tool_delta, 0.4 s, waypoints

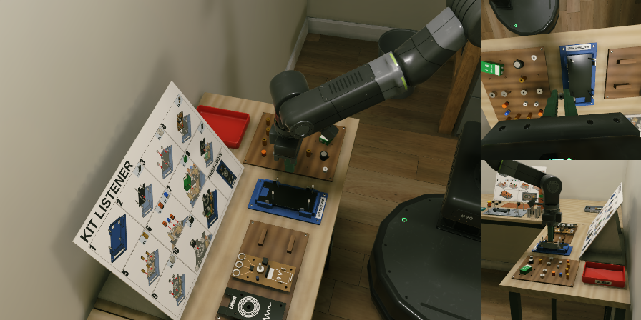R 49 917 719, 1 100 0, -31 0 -95, 11. Camera 995, -6 78 63, 100 8 0

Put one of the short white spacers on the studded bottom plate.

R481528500499500500489
